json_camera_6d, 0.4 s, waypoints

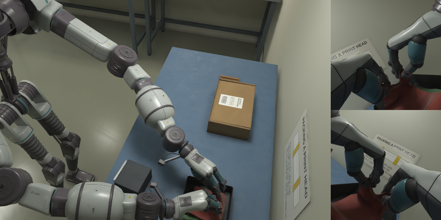R 169 360 1023, 64 48 59, 76 -49 -42, 0, tips 23 57 150, 30 75 156, 5 70 156. L 190 307 1071, 48 83 27, -57 6 82, 0, tips 23 -55 150, 30 -74 156, 6 -70 155. Base. Camera 1939, 0 -68 -74
{"right": {"position": [0.169, 0.360, 1.023], "rotation": [-0.089, -0.724, 0.684, 0.760, -0.493, -0.424], "gripper": 0.000, "thumb": [0.023, 0.057, 0.150], "index": [0.030, 0.075, 0.156], "middle": [0.005, 0.070, 0.156]}, "left": {"position": [0.190, 0.307, 1.071], "rotation": [-0.665, 0.548, -0.507, -0.572, 0.063, 0.818], "gripper": 0.000, "thumb": [0.023, -0.055, 0.150], "index": [0.030, -0.074, 0.156], "middle": [0.006, -0.070, 0.155]}, "base": [0.000, 0.000, 0.000]}

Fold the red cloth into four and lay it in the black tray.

{"right": {"position": [0.149, 0.361, 1.035], "rotation": [-0.085, -0.729, 0.679, 0.771, -0.479, -0.419], "gripper": 0.000, "thumb": [0.025, 0.066, 0.146], "index": [0.030, 0.068, 0.155], "middle": [0.006, 0.069, 0.155]}, "left": {"position": [0.171, 0.308, 1.082], "rotation": [-0.668, 0.544, -0.508, -0.582, 0.042, 0.812], "gripper": 0.000, "thumb": [0.025, -0.066, 0.146], "index": [0.029, -0.068, 0.155], "middle": [0.006, -0.069, 0.155]}, "base": [0.000, 0.000, 0.000]}
